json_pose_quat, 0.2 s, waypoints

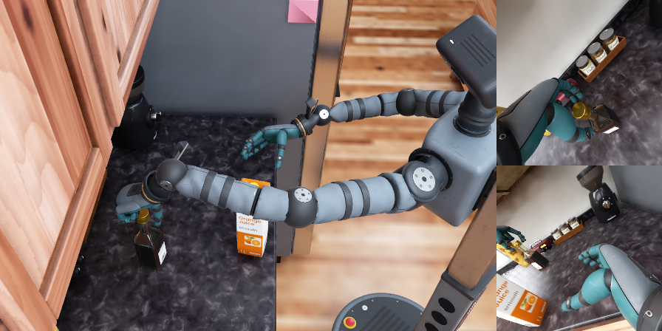R 479 232 97, -35 87 -34, 93 37 0, 91, tips 15 -6 125, 21 100 125, 4 99 125, -13 100 122, -28 100 105. L 468 626 187, 0 0 -100, -86 -52 0, 61, tips 15 -9 124, 24 -85 125, 6 -84 126, -10 -40 66, -22 -39 60. Camera -216 924 1116, 50 -46 -73, -68 -74 0
{"right": {"position": [0.479, 0.232, 0.097], "rotation": [0.475, -0.459, -0.677, -0.324], "gripper": 0.091, "thumb": [0.015, -0.006, 0.125], "index": [0.021, 0.100, 0.125], "middle": [0.004, 0.099, 0.125], "ring": [-0.013, 0.100, 0.122], "little": [-0.028, 0.100, 0.105]}, "left": {"position": [0.468, 0.626, 0.187], "rotation": [0.000, 0.871, -0.492, -0.002], "gripper": 0.061, "thumb": [0.015, -0.009, 0.124], "index": [0.024, -0.085, 0.125], "middle": [0.006, -0.084, 0.126], "ring": [-0.010, -0.040, 0.066], "little": [-0.022, -0.039, 0.060]}}

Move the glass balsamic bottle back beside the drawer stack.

{"left": {"position": [0.467, 0.625, 0.217], "thumb": [0.016, -0.008, 0.124], "little": [-0.021, -0.039, 0.059]}}
